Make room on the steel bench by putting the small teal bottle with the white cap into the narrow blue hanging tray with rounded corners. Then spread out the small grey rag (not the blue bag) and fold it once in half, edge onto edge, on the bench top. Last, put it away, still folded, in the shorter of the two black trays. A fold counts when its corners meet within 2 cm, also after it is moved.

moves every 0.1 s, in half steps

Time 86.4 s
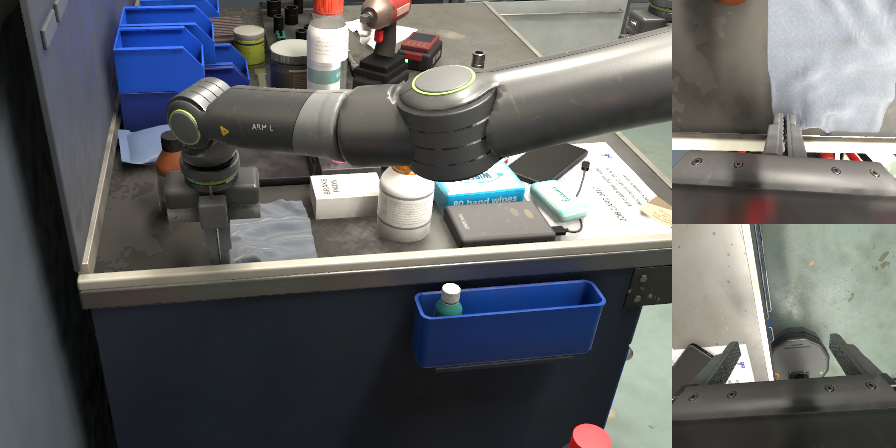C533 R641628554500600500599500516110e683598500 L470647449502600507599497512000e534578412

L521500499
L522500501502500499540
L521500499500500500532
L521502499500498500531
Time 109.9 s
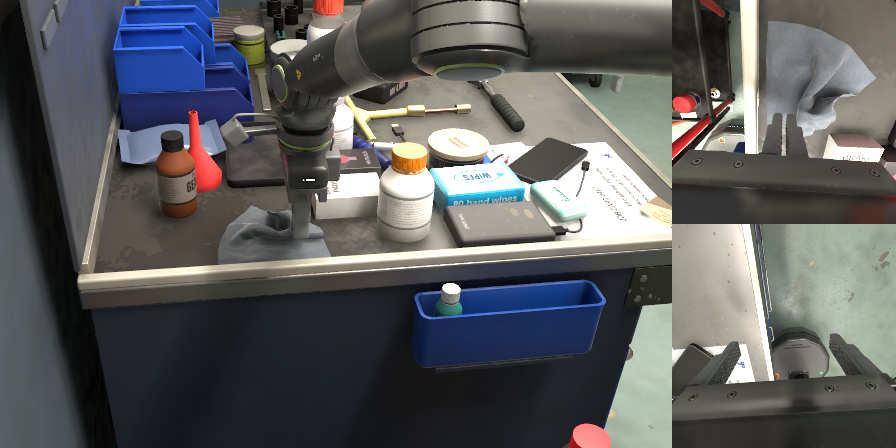C533 R640628554500600500599500516110e683598500 L495640456496600503485496599005e534549401

L506524494
L505524497
L505524497
L503512498
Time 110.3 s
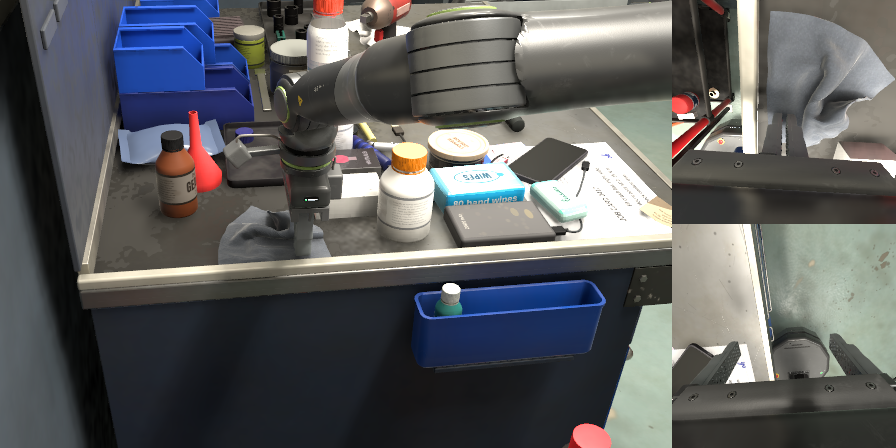C533 R640628554500600500599500516110e683598500 L496647456496600503485496599005e534560398

L503502498500498500517
L498502504500500500500
L496502512501502502535
L493500516
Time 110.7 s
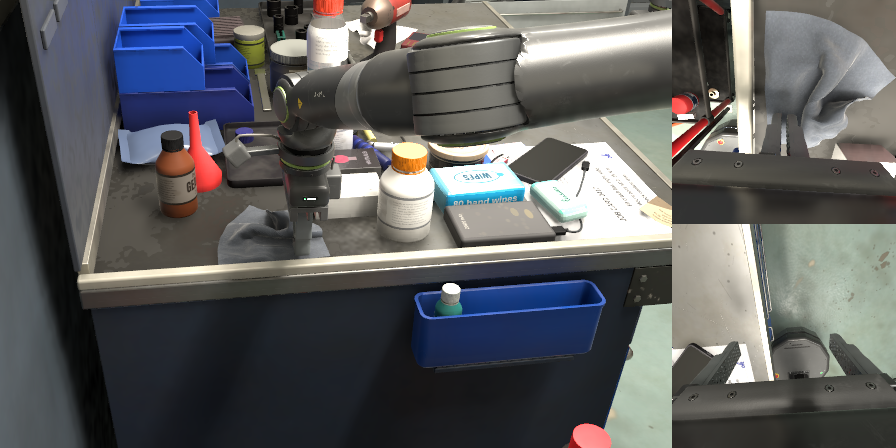C533 R641628554500600500599500516110e683598500 L496647458496600503485496599013e534563398

L493500516500500500540
L495502515502502499530
L495502515502502499533
L495502515501502502500
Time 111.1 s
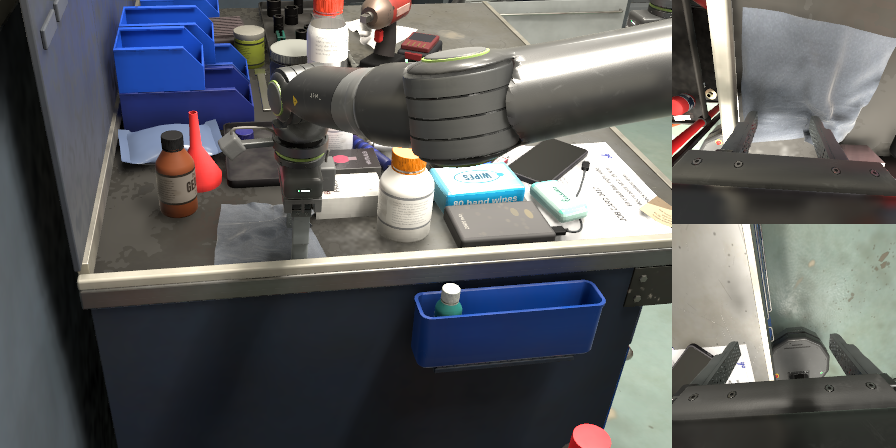C533 R641628554500600500599500516110e683598500 L494647462497600503486496599070e534569401

L495502515501502502522
L493502516
L494502518501502502521
L494502518
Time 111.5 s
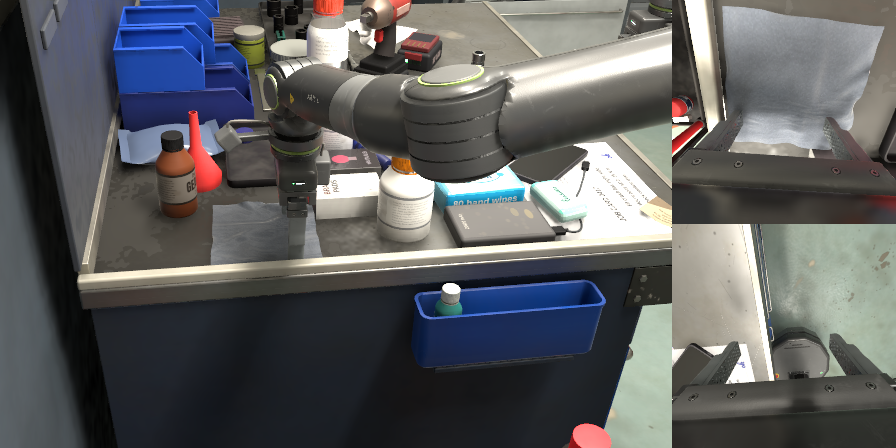C533 R640628554500600500599500516110e683598500 L492647466496600502487497599106e534575405

L495502515
L496500509
hold
hold
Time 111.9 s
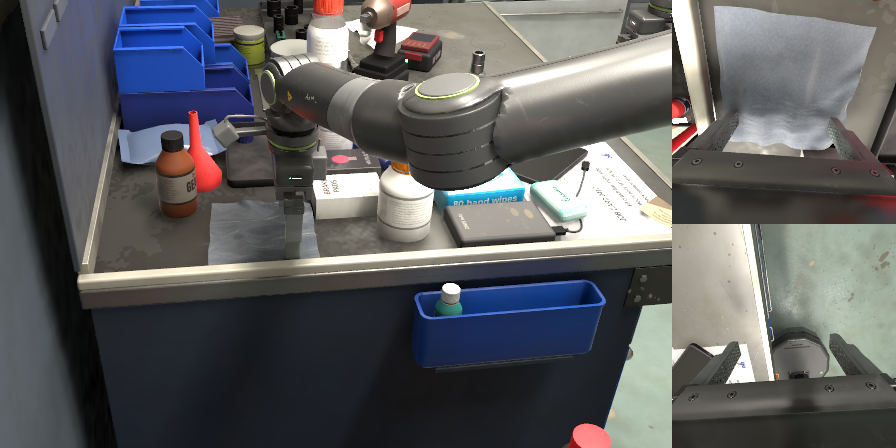C533 R640628554500600500599500516110e683598500 L491647468496600502487497599110e534578407

L502498499
L502480499
L499460498503500501492
L486442497499502503500
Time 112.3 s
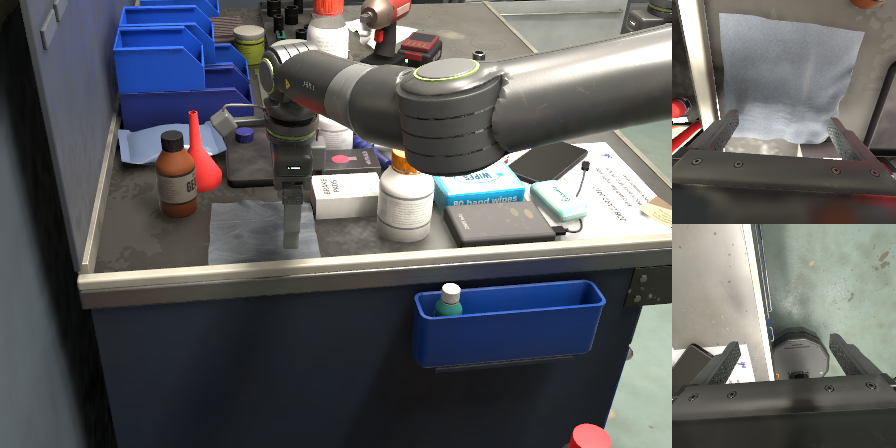C533 R640628554500600500599500516110e683598500 L490642468496600503488497599109e534574406

L471434499498504504486
L467442499495504503500
L471458499495504503500
L485478498
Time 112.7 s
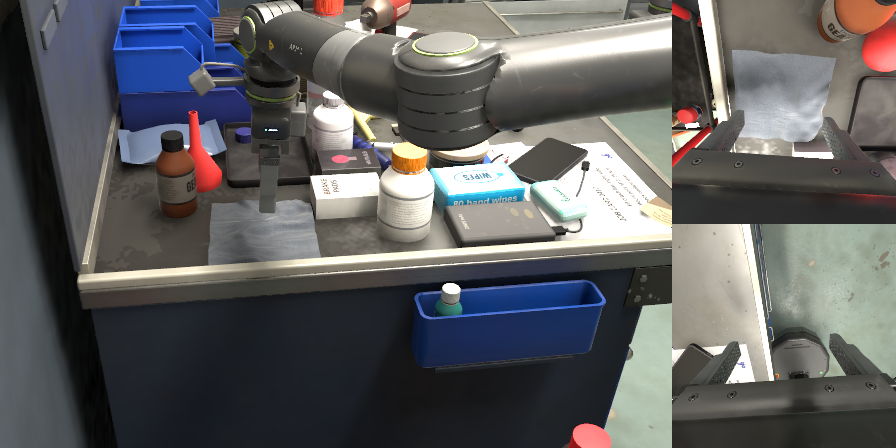C533 R640628554500600500599500516110e683598500 L483631469493600500491500600095e532569410

hold
L504496495
hold
L504498500500500500495
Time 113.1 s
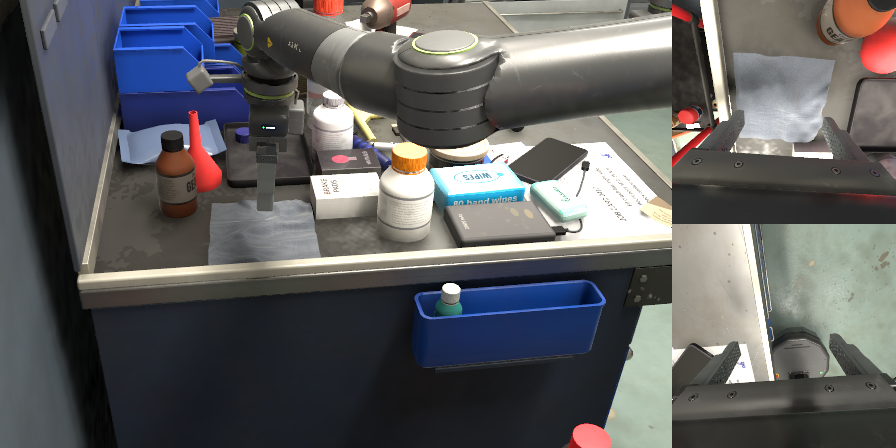C533 R640628554500600500599500516110e683598500 L483631468493600500491500600095e532569411

L506506510
L510512520499498503500
L513514525498496504500
L513514525499496503495
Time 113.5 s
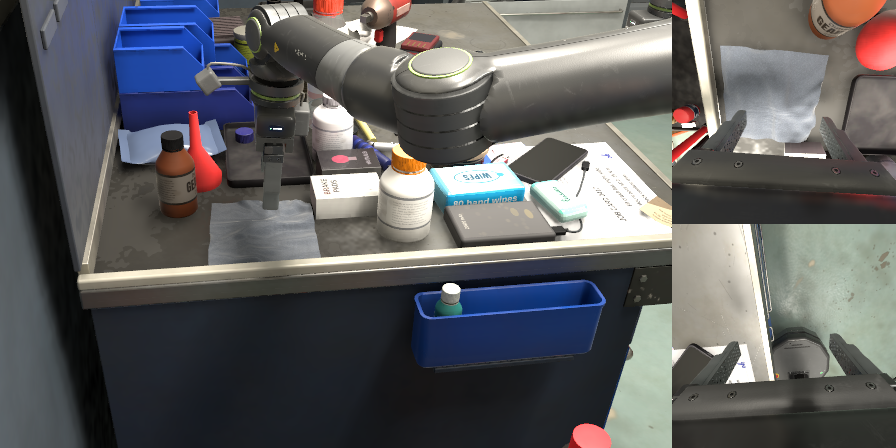C533 R640628554500600500599500516110e683598500 L484634474492600498489501599085e533574414

L514516522499496503500
L514516522498496501495
L512514523498496501500
L510516524499496503495
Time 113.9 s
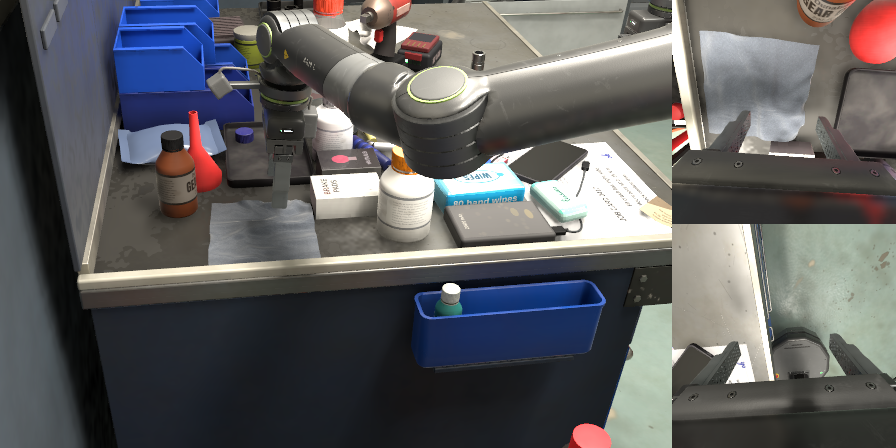C533 R640628554500600500599500516110e683598500 L486638479491600497486502599075e534581420

L512518523499498503500
L511518521499498503495
L508522516
L507526512498500501495
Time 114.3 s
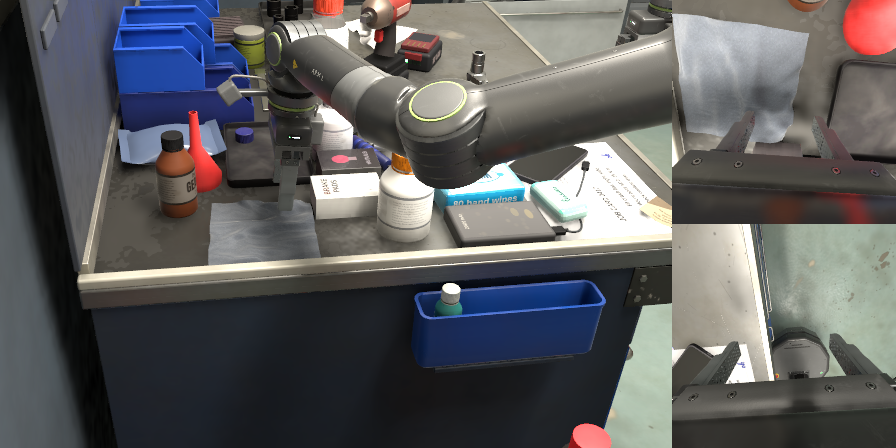C533 R640628554500600500599500516110e683598500 L488643484490599496484502599065e536587425

L505530509
L504526507500500500495
L503516501
L503504498501500502495
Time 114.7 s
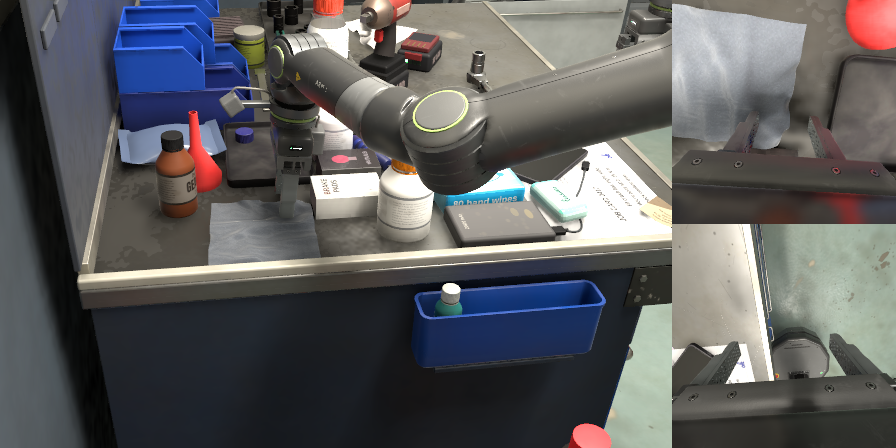C533 R641628554500600500599500516110e683598500 L488647486489599496485502599055e538591428

hold
L502504496500500500495
hold
L502504496499498498495
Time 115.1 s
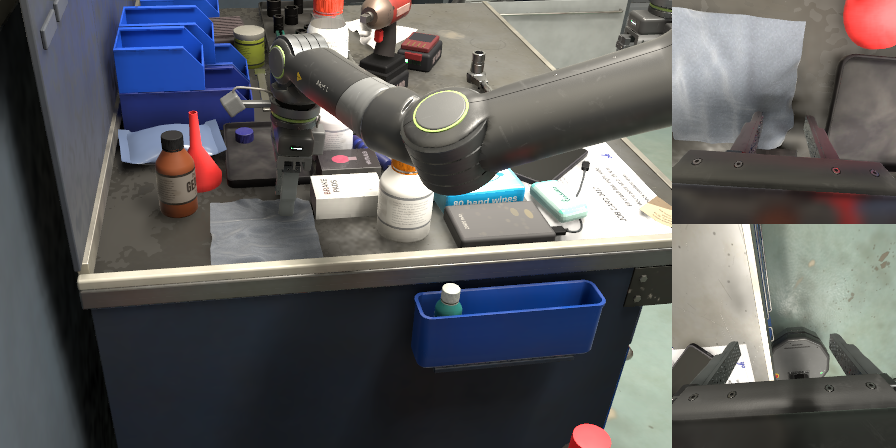C533 R641628554500600500599500516110e683598500 L488647486489599496485502599045e538591428

hold
L502504496500500500495
hold
L504504495500500500495
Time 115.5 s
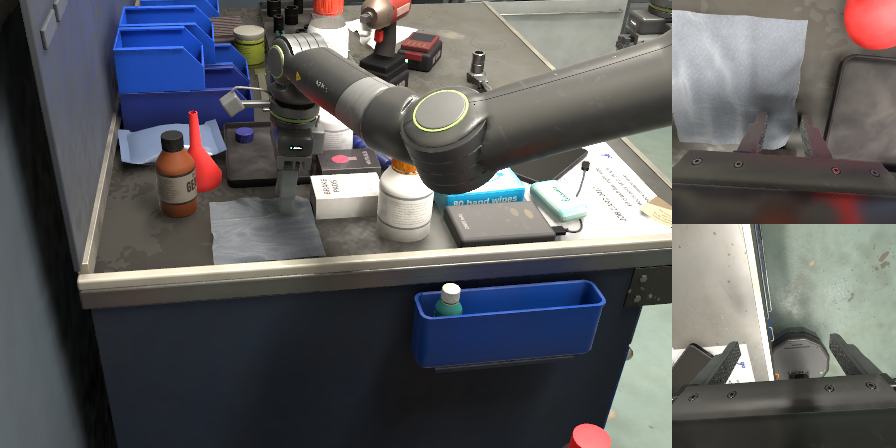C533 R640628554500600500599500516110e683598500 L488647486490599496484503599036e538591429

hold
L502504496500500500495
hold
L503504498501500502495
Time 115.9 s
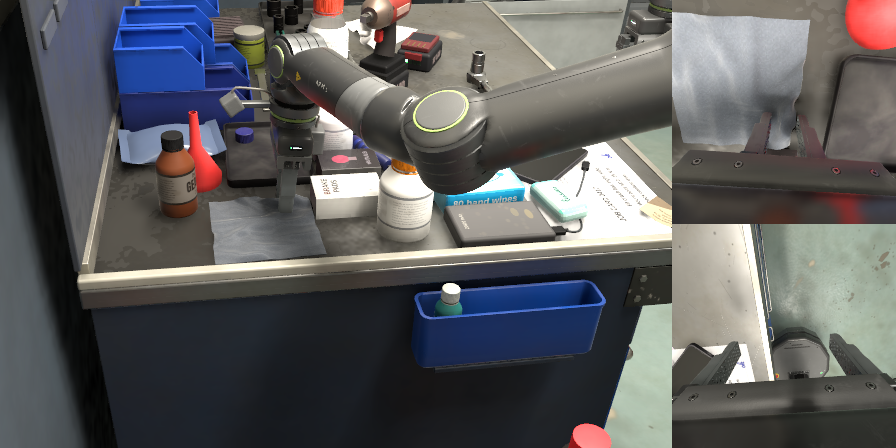C533 R640628554500600500599500516110e683598500 L488647486490599495484503599026e538591429

hold
L502504496500500500495
hold
L502504499502500499495
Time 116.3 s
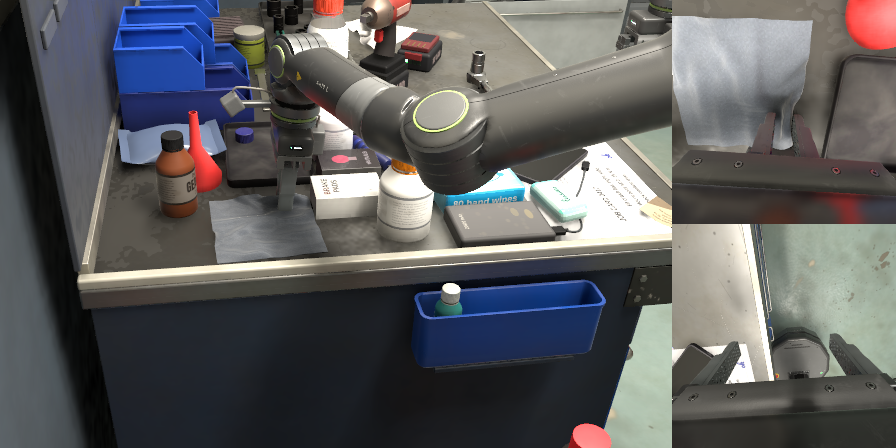C533 R641628554500600500599500516110e683598500 L488647485490599495485503599016e538591429

hold
L503504498501500502497
hold
hold
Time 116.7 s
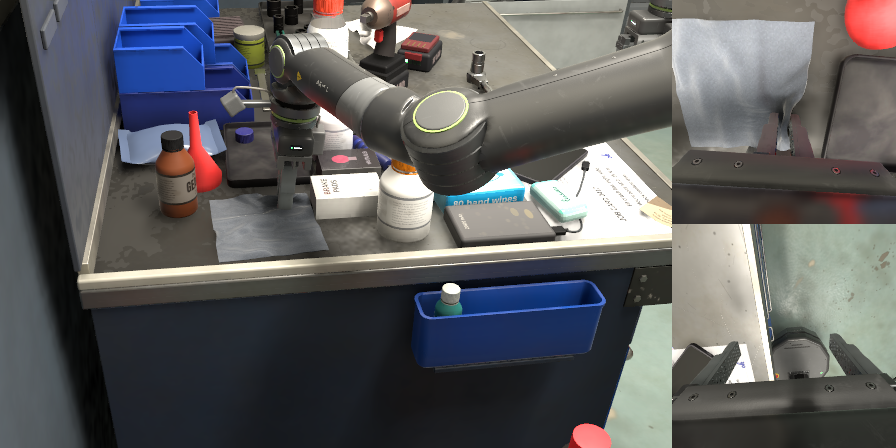C533 R640628554500600500599500516110e683598500 L488647485489599495485503599013e538591429

L503504498502498499496
hold
L503504498500500500497
hold
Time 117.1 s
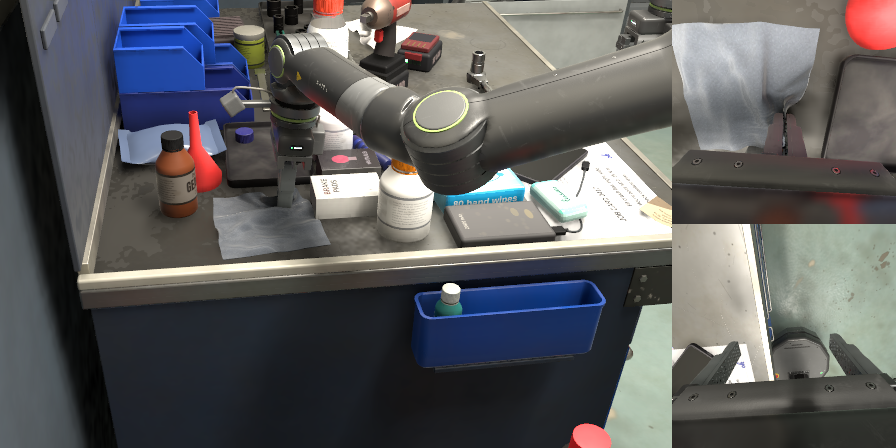C533 R640628554500600500599500516110e683598500 L488647485489599495484503599003e538591429

L503504498500500500506
hold
hold
hold
L502504496502500499497
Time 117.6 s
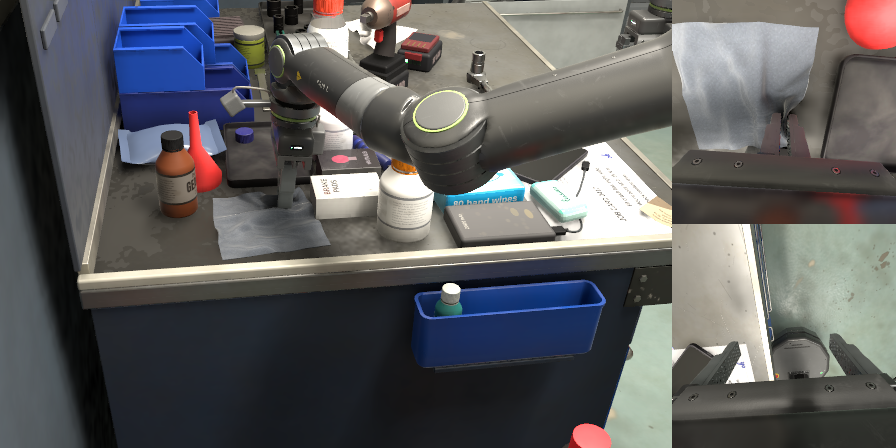C533 R641628554500600500599500516110e683598500 L488647486489599495484503599008e538591429

hold
hold
L502504496500500500509
hold
hold
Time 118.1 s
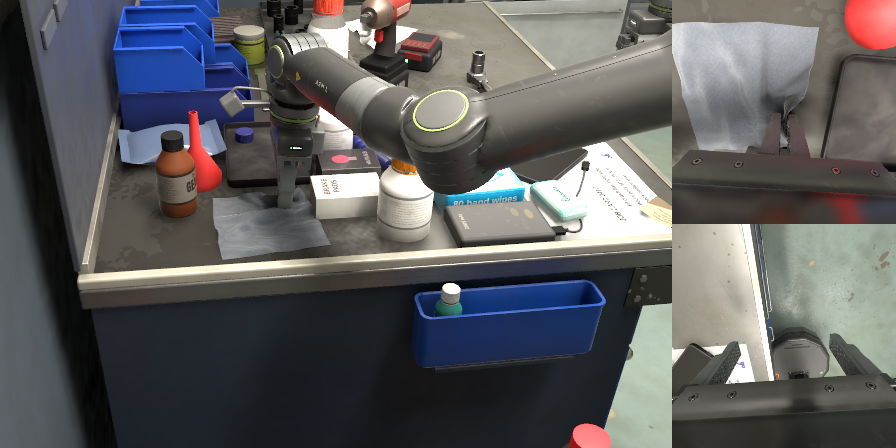C533 R641628554500600500599500516110e683598500 L488647486490599496485503599004e538591429

hold
hold
L502504496500500500497
hold
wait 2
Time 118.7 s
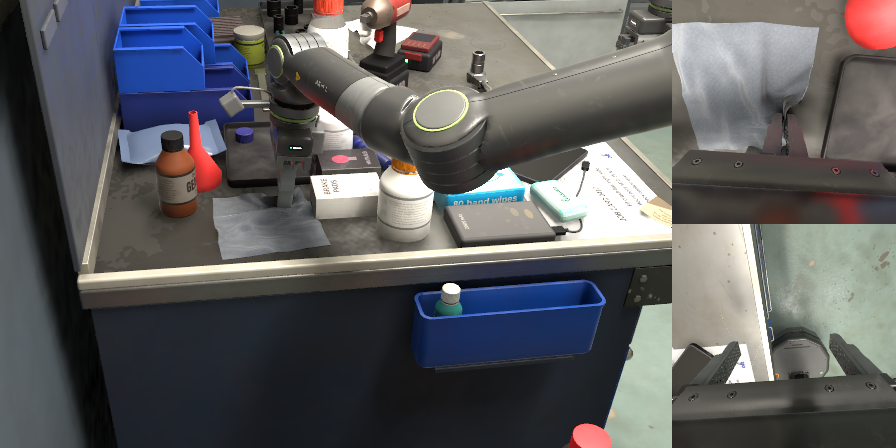C533 R640628554500600500599500516110e683598500 L488647486490599496485503599002e538591429

hold
hold
L504498495
L504488491
L503478486
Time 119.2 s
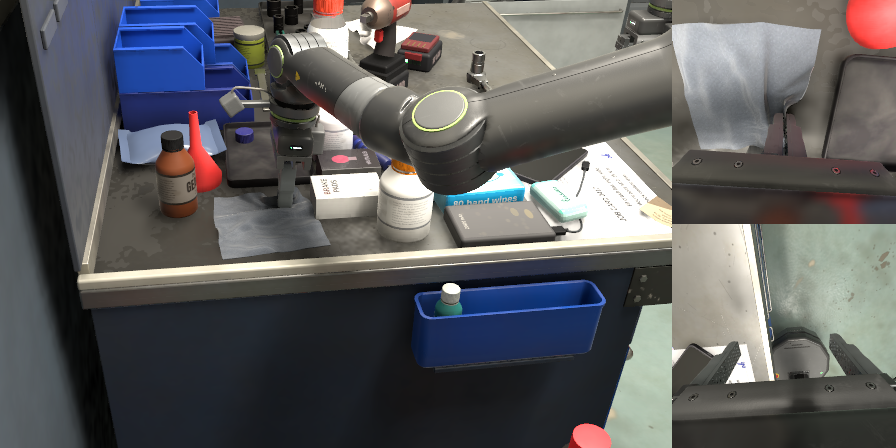C533 R640628554500600500599500516110e683598500 L488647485490599496485503599002e537590428

L506470480
L509470476
L508472474
L507474472
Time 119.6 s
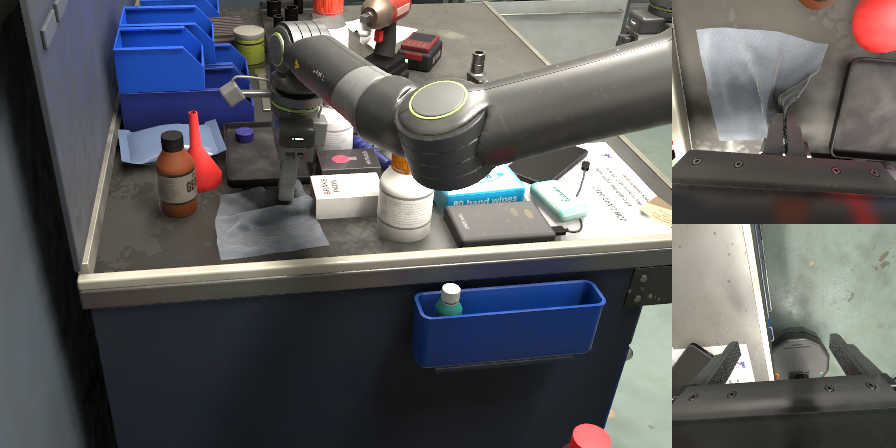C533 R640628554500600500599500516110e683598500 L489642481490599496485503599002e535585421

L505476471
L506478468
L507480465
L509482464
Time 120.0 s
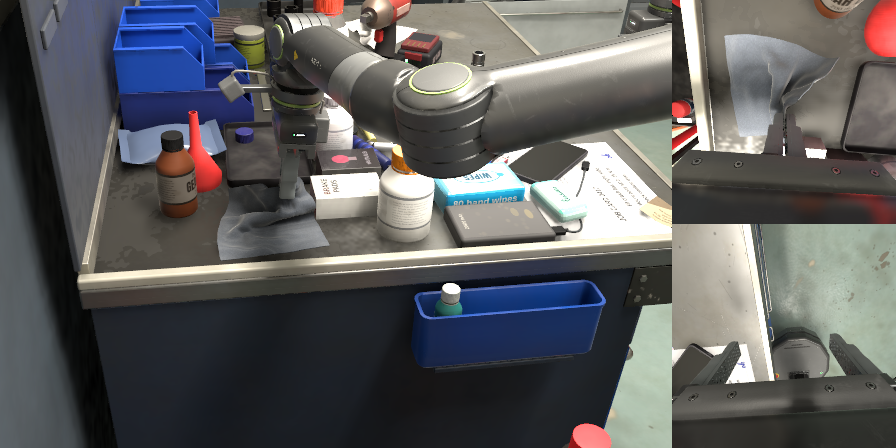C533 R640628554500600500599500516110e683598500 L490637474490599496485503599002e533577413

L509484464
L508488474
L506492487
hold
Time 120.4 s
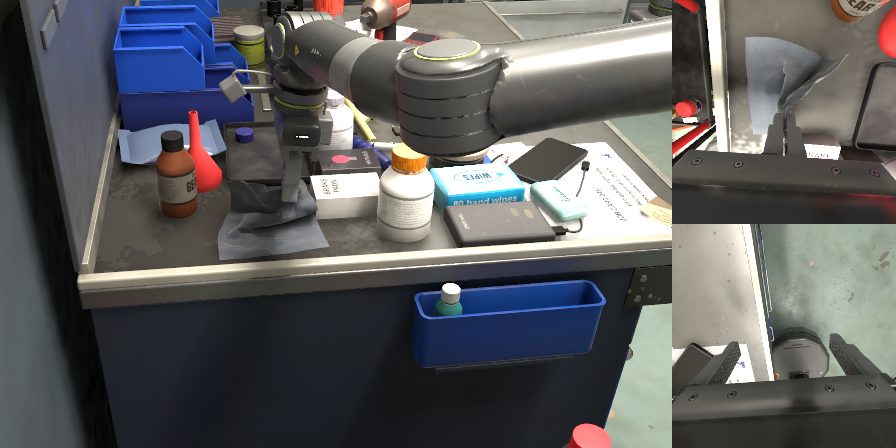C533 R640628554500600500599500516110e683598500 L491635469490599496485503599002e533569408

hold
hold
L502498496
hold
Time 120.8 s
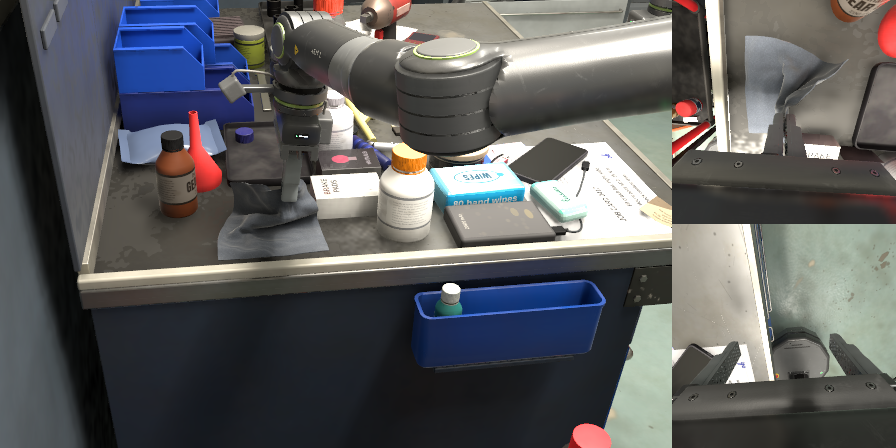C533 R640628554500600500599500516110e683598500 L491635469490599496485503599002e533569408

hold
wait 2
L506488499504498502500
L509478499508496502500
L511476495510494501500
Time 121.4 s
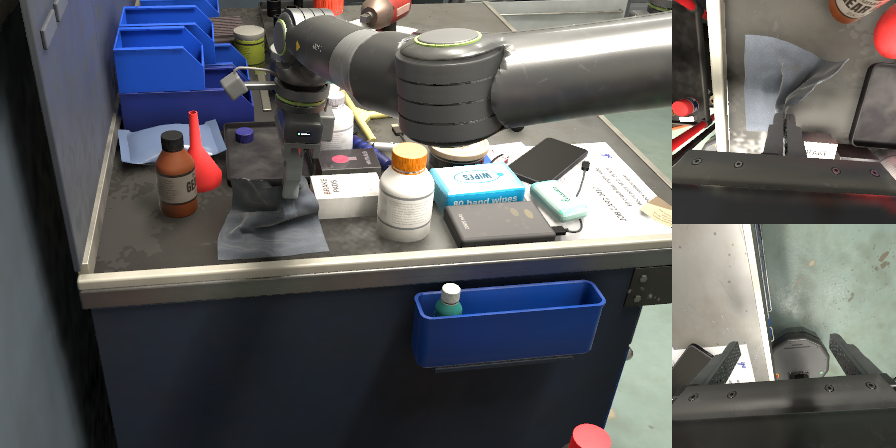C533 R640628554500600500599500516110e683598500 L491633470489599498483500599002e532565406

L514482489512494500500
L515492482511494498500
L514498477510494496500
L514500473510496496500
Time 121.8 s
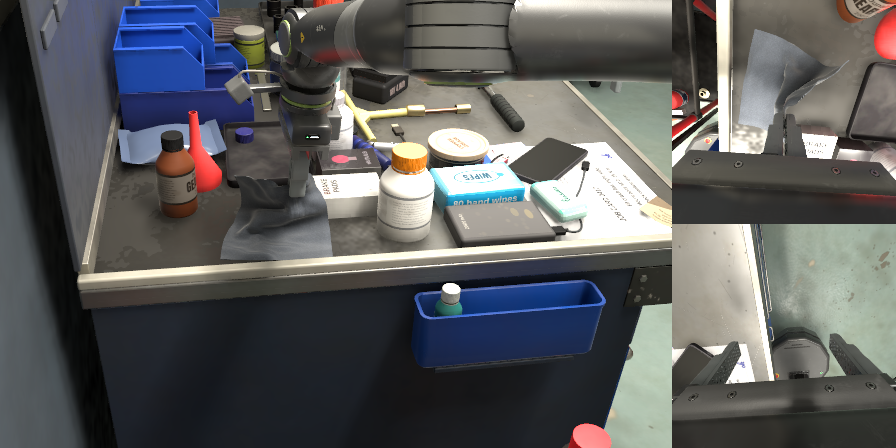C533 R640628554500600500599500516110e683598500 L494632467491599505478493597002e533550404

L513502475508496498500
L512500485e507452526
L506496491502498499500e502484511
L505494492
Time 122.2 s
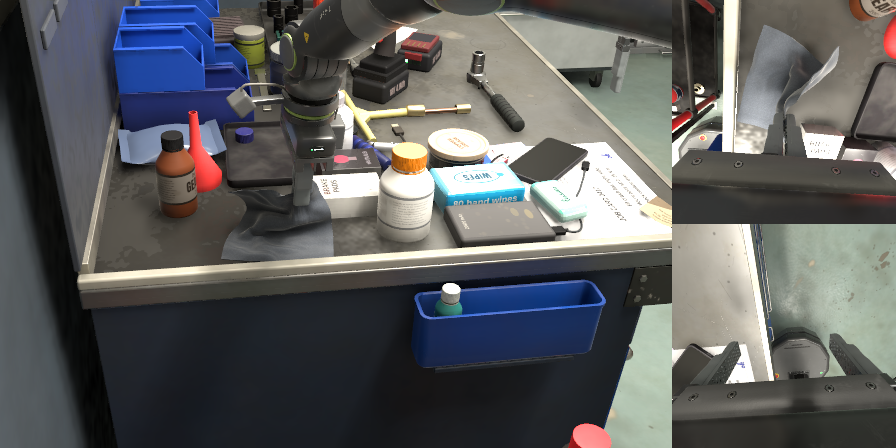C533 R641628554500600500599500516110e683598500 L495633465492599509476490597002e534537409

hold
hold
hold
hold
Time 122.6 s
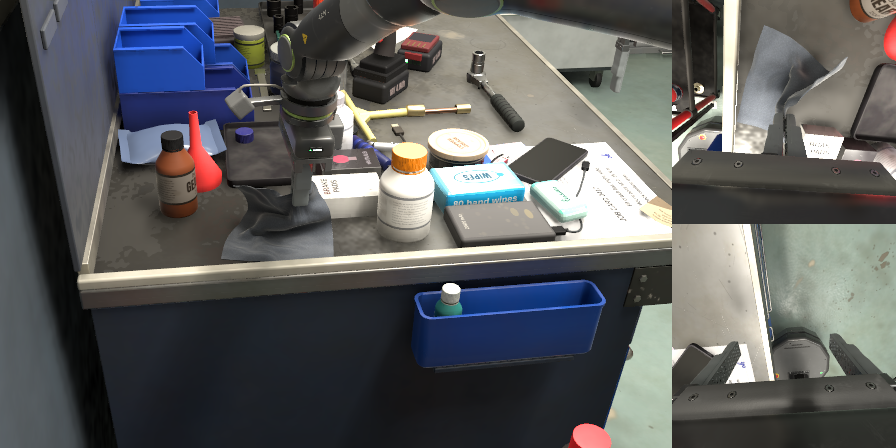C533 R640628554500600500599500516110e683598500 L495633465492599509476489597002e534537409

hold
hold
hold
L510496478496500493500e497524480
